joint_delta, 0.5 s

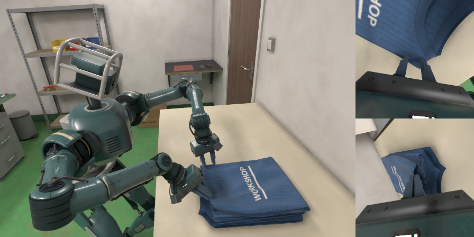R joints 111 46 -113 119 -123 49 -24, 528 -116 897, 66 28 -69, -64 -27 -72, 2. L joints 109 19 -104 91 -82 86 -162, 490 66 889, 13 12 -98, -76 -62 -18, 32. Torso joints 258. Base. Camera 654 -660 1467, -33 83 -44, 94 35 -6

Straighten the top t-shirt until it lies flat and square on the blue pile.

R500500500500499500501498 L477508505477516491484500 B500500500
